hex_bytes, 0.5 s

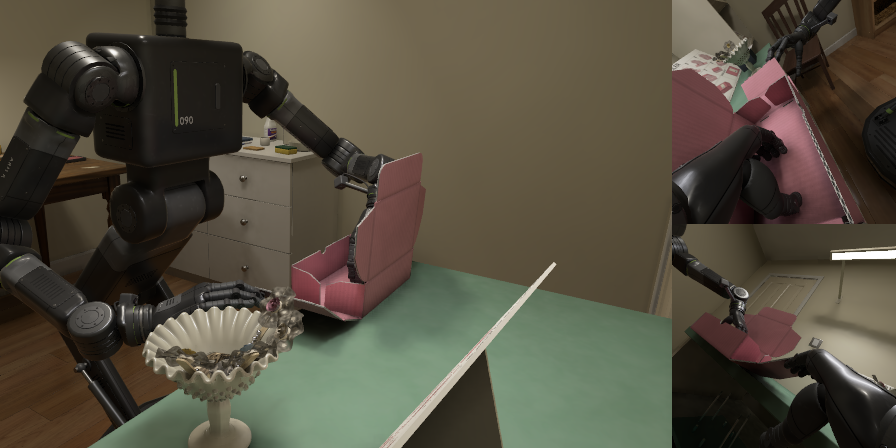R -148 419 790, 83 52 18, 51 -85 10, 96, tips 15 -7 124, 21 104 124, 4 103 125, -12 104 122, -28 103 103. L 68 412 1015, 0 100 0, 36 0 93, 59, tips 14 -11 124, 20 -84 125, 4 -87 125, -12 -88 121, -28 -90 109. Base. Camera 1209, 1 29 96, 100 -3 0

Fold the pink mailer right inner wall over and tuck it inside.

860A898239E59FA69A6B08028897FC7FC72980780173B8008017348007FF74E84180080080080080080053D800800800800800800800800800800800800800800800800800800
